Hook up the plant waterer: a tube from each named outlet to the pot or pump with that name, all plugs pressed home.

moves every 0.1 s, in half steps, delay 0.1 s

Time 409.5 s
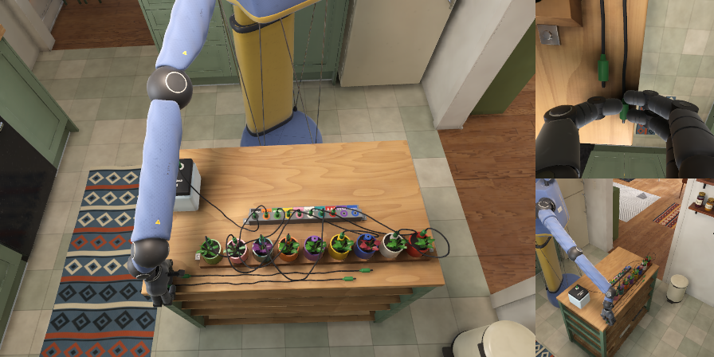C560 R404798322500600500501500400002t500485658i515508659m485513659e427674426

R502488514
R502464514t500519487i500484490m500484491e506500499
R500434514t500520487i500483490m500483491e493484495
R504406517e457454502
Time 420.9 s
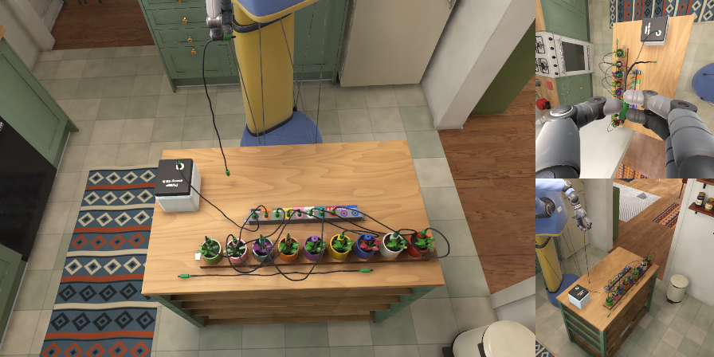C560 R467638426501591458499542591002t500486659i515507661m485513660e376536519

hold
hold
hold
hold
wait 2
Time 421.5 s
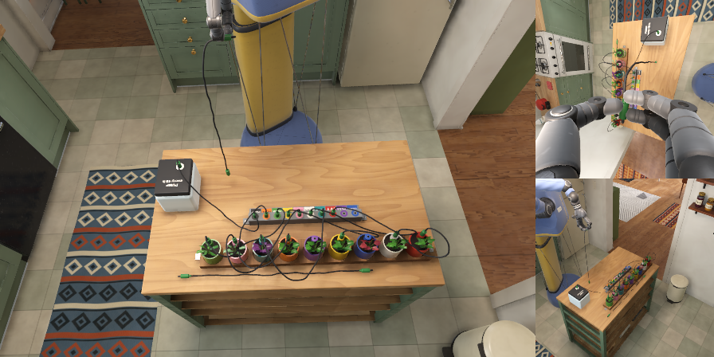C560 R467638426501591458499542591002t500486659i515507661m485513660e376536519

hold
hold
hold
hold
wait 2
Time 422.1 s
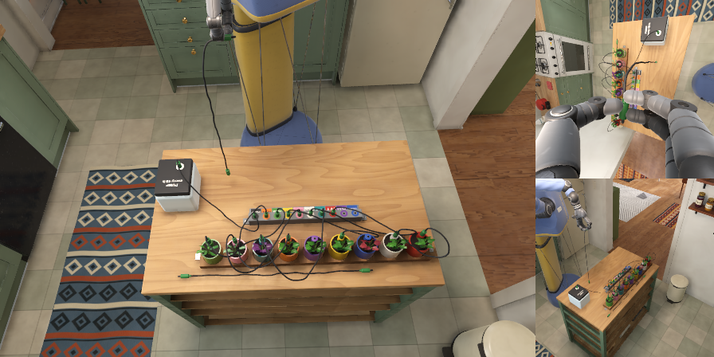C560 R467638426501591458499542591002t500486659i515507661m485513660e376536519

hold
hold
hold
hold
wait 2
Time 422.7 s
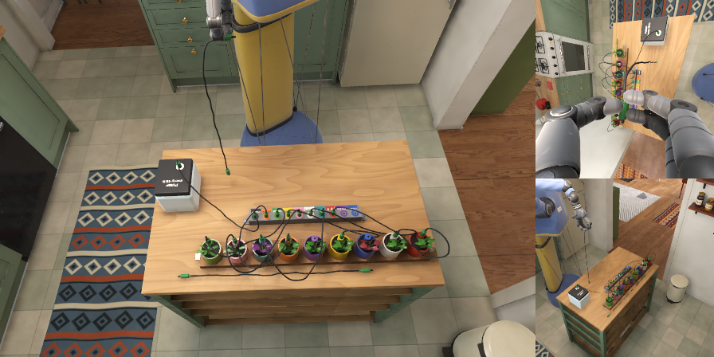C560 R467638426501591458499542591002t500486659i515507661m485513660e376536519

hold
hold
hold
hold
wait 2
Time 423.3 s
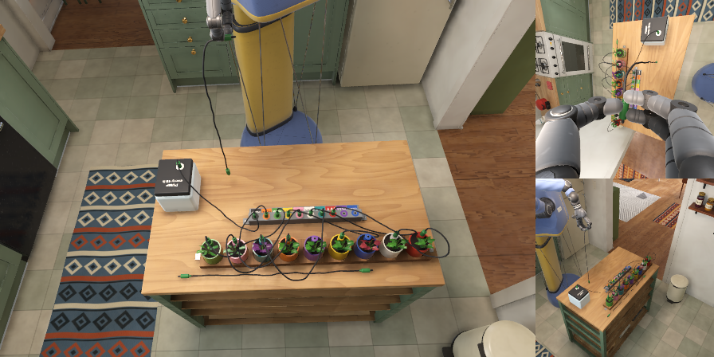C560 R467638426501591458499542591002t500486659i515507661m485513660e376536519

hold
hold
hold
hold
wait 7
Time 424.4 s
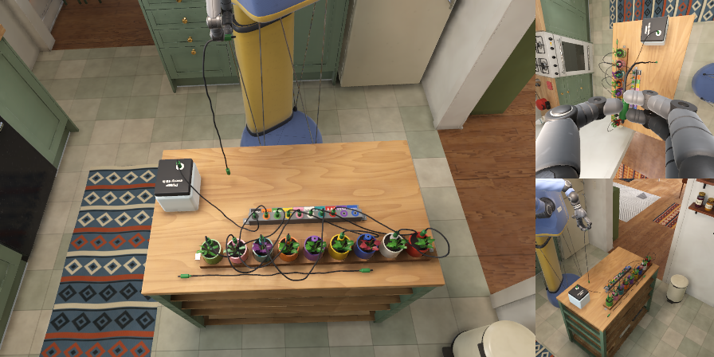C560 R467638426501591458499542591002t500486659i515507661m485513660e376536519

hold
hold
hold
hold
